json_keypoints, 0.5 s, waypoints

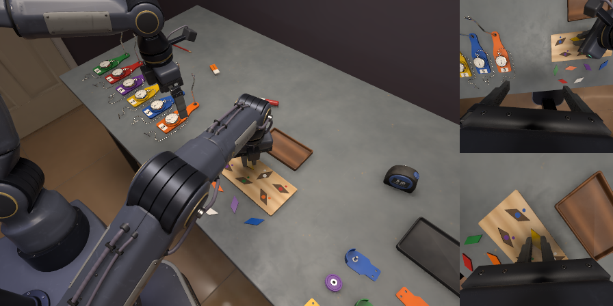R 597 65 22, 0 11 -99, 93 -35 -4, 17. L 474 219 220, 0 0 -100, 0 -100 0, 110. Camera 345 -344 700, 26 55 -79, 84 -53 -9
{"right": {"points": [597.3, 52.2, 141.7, 579.7, 71.4, 23.1, 614.0, 58.4, 21.6]}, "left": {"points": [473.9, 219.1, 340.0, 473.6, 154.0, 220.0, 473.6, 284.0, 219.9]}}

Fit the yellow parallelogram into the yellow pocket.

{"right": {"points": [596.9, 64.1, 139.6, 583.8, 68.7, 19.5, 611.2, 58.5, 19.7]}, "left": {"points": [473.7, 219.2, 339.9, 473.6, 154.2, 219.9, 473.6, 284.2, 220.0]}}
